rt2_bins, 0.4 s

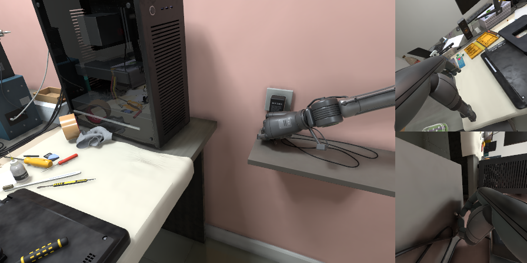R 292 -662 6, 23 -66 -72, 93 35 -3, 0, tips 21 42 128, 22 66 130, 8 53 75, -12 50 68, -26 49 61. L 689 495 266, 0 0 -100, -100 0 0, 114, tips 18 13 147, 25 -124 148, 5 -124 149, -15 -125 145, -33 -123 122. Camera 277 158 522, 30 -80 -52, -94 -33 -3

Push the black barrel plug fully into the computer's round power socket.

0 128 160 127 151 131 87 255 128 128 128 129 128 128 128 128 129 128 128 129 129 127 129 128 128 128 128 128 128 0 128 128 128 128 128 128 128 128 128 128 128 128 128 128 128
